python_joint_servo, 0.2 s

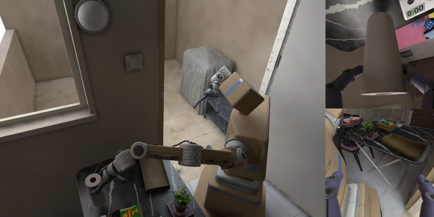R joints 90 52 -28 145 -61 25 -145, 289 -79 887, 6 88 -47, 99 -13 -10, 126, tips 0 -74 146, 0 74 147. L joints -33 139 19 48 -37 33 38, 625 620 850, 62 19 -76, -29 96 0, 64, tips 0 46 146, 0 -35 146. Torso joints 193. Camera 123 1077 1742, 29 -74 -60, -93 -38 1
right.servo_j([1.572, 0.909, -0.480, 2.525, -1.071, 0.432, -2.530])
right.gripper.move(0.126)
right.move_thumb(0.000, -0.074, 0.146)
right.move_index(0.000, 0.074, 0.147)
left.servo_j([-0.578, 2.433, 0.328, 0.842, -0.649, 0.568, 0.670])
left.gripper.move(0.064)
left.move_thumb(0.000, 0.046, 0.146)
left.move_index(0.000, -0.035, 0.146)
torso.move(0.193)

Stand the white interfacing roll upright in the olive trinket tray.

left.servo_j([-0.388, 2.396, 0.353, 1.139, -0.734, 0.439, 0.681])
left.gripper.move(0.050)
left.move_thumb(0.000, 0.035, 0.145)
left.move_index(0.000, -0.019, 0.143)
